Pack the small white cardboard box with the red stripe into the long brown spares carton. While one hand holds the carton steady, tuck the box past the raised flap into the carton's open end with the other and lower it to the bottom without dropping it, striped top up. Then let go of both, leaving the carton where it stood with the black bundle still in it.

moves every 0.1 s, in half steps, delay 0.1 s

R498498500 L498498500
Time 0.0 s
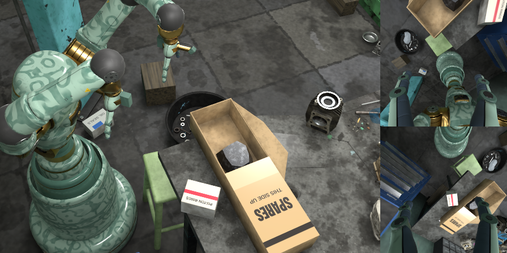C554 R467697394500600500537500593083t500451596i500549597e413685382 L496715452500600500463500407083t500550596i500451597e467691505

L501506487500500498500
L507518468499498496500e523514476
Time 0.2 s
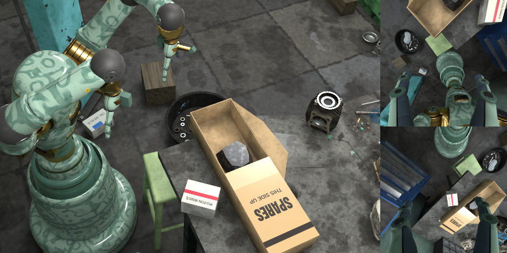C554 R467697394500600500537500593083t500451596i500549597e413685382 L497715452500600500463500407083t500550596i500451597e467691505

L516530443498498492500
R498500500 L524540425495498489500
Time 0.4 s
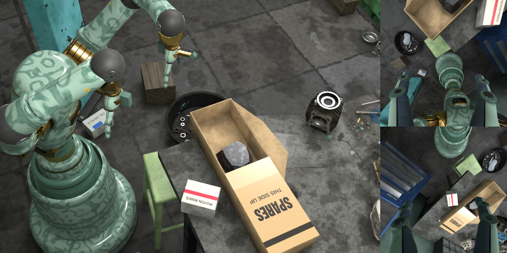C554 R467697394500600500537500593083t500451596i500549597e413685382 L498718447502600499464500407083t500550596i500451597e469692503

L526544414495498489500
L527546410495496489500
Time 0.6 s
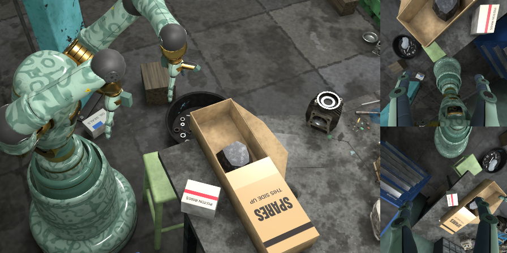C554 R467697394500600500537500593083t500450596i500549597e413685382 L502724436507600497465500406083t500550596i500451597e473694493

L527548410495496487500
L527548410495496487500
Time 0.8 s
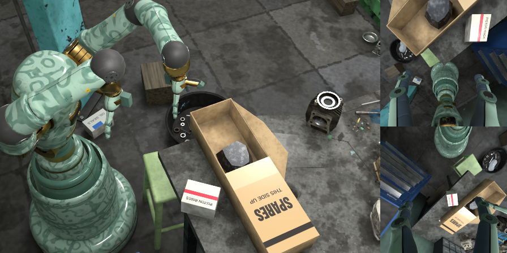C554 R467697394500600500537500593083t500451596i500549597e413685382 L505729426512599496466500406083t500550596i500451597e474696485

L527548410495496487500
L527550412495498487500e500536408
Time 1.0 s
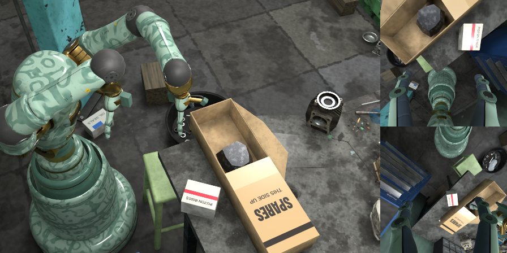C554 R467697394500600500537500593083t500451596i500549597e413685382 L507733418515599495467500406083t500550596i500451597e475698480

L526554416497498486500
L523558419497496488500
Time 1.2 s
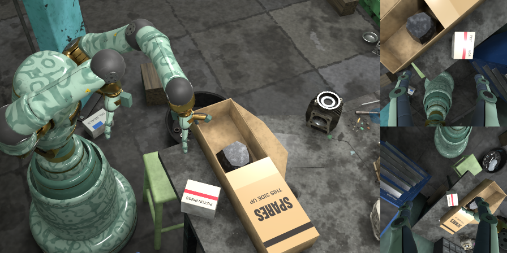C554 R467697394500600500537500593083t500450596i500549597e413685382 L512741406521598493468501405083t500550596i500451597e474704466

L522568425495496489500
L520578436495496487500
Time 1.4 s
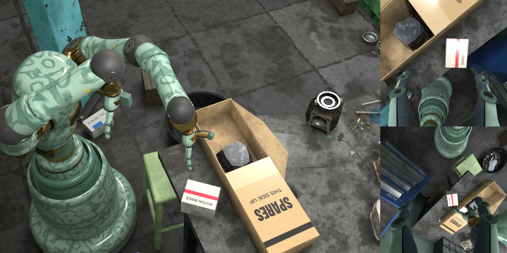C554 R467697394500600500537500593083t500450596i500549597e413685382 L513746399524597493470501405083t500550596i500451597e474707461

L515586449495498487500
L510592463495498489500
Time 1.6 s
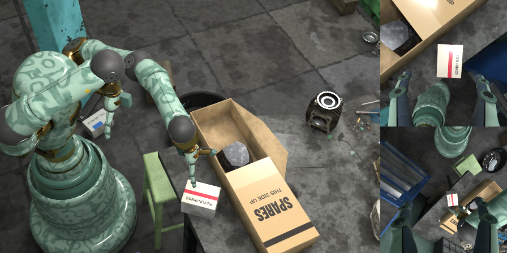C554 R467697394500600500537500593083t500450596i500549597e413685382 L516755392529595492471500404083t500550596i500451597e474714453

L506582480
L503562493
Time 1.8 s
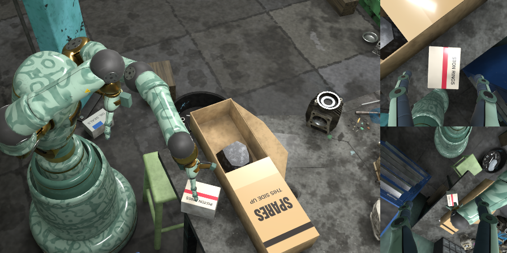C554 R467697394500600500537500593083t500450596i500549597e413685382 L517767388532594491472500404083t500550596i500451597e474723448

L500536500500500498500
L497514503
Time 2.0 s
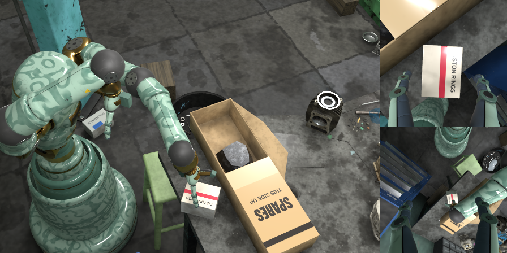C554 R467697394500600500537500593083t500451596i500549597e413685382 L517772387533594490472500404083t500550596i500451597e474726448

hold
hold
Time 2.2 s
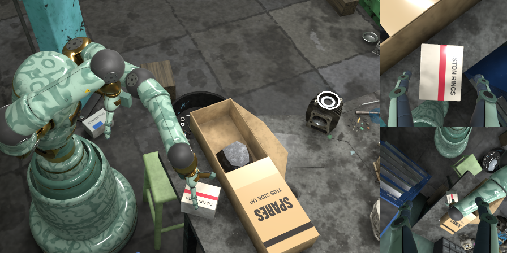C554 R467697394500600500537500593083t500450596i500549597e413685382 L517772387533594491472500404083t500550596i500451597e474726448

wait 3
L497496507
L496494509
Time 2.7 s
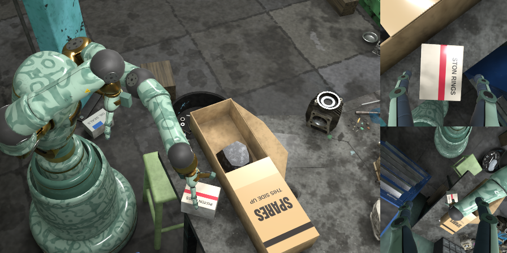C554 R467697394500600500537500593083t500450596i500549597e413685382 L517772387533594491472500404083t500550596i500451597e474726448

hold
hold
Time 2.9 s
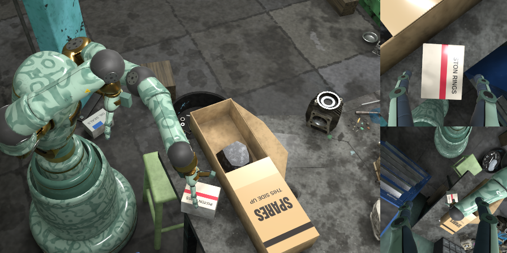C554 R467697394500600500537500593083t500450596i500549597e413685382 L517772388533594491472500404083t500550596i500451597e475725449

hold
L499518504
L499534506t500496500i500505500
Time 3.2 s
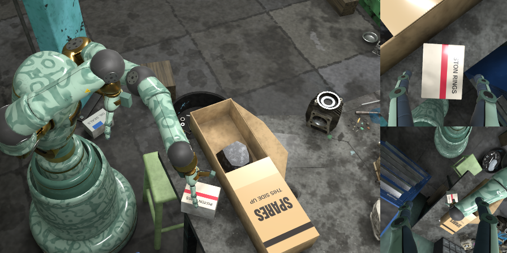C554 R467697394500600500537500593083t500450596i500549597e413685382 L517772388533594491472500404083t500550596i500451597e475725449

L499540506t500495500
L499534504500498500500t500495500i500505500
